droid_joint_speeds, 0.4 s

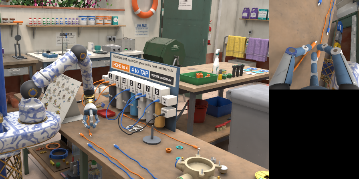R joints 10 49 24 115 123 -75 53, 379 -102 51, -34 -69 -64, -92 10 38, 18, tips 0 -17 147, 15 8 146, -15 9 146. Torso joints 516. Base. Camera -475 -1553 741, 61 75 -26, 78 -62 4

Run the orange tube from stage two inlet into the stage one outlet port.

[-0.01, 0.01, 0.00, 0.00, 0.01, 0.00, 0.02, 0.87, 0.000, 0.000, 0.000, 0.000, 0.000, 0.000, 0.000, 0.000, 0.000, 0.000, 0.000, 0.000, 0.000]
